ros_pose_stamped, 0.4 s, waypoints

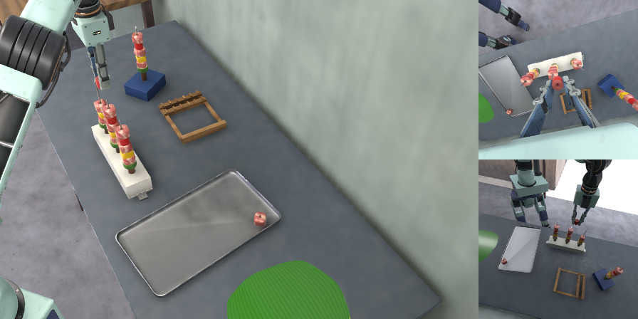R 624 85 291, -2 1 -100, 63 78 -1, 24. Base. Camera -187 -550 1042, 65 22 -73, 33 -95 1
pose: {position: {x: 0.6244, y: 0.0852, z: 0.2914}, orientation: {x: -0.335, y: -0.942, z: 0.001, w: 0.010}}
gripper: {position: 0.0241}
base: {forward: 0.0000, left: 0.0000, turn_left: 0.000}

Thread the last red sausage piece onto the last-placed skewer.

pose: {position: {x: 0.6843, y: 0.1284, z: 0.2792}, orientation: {x: -0.343, y: -0.939, z: 0.001, w: 0.004}}
gripper: {position: 0.0202}
base: {forward: 0.0001, left: 0.0002, turn_left: 0.000}
